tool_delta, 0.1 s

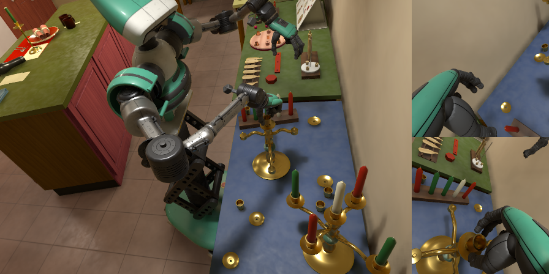R 67 737 790, -1 100 0, 61 1 79, 37, tips 15 21 125, 24 72 125, 6 72 125, -10 40 63, -21 38 57. L 182 622 1012, 1 100 0, -85 0 53, 73, tips 14 -3 124, 24 -91 126, 6 -91 125, -10 -40 66, -22 -39 59. Base. Camera 1022, -15 70 70, 98 22 0

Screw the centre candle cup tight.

R500500500499500449501t500500500i500500500m500500500r500500501l500501501 L500500500t500501500i500499500m500500500r500500500l500500500 B500500500
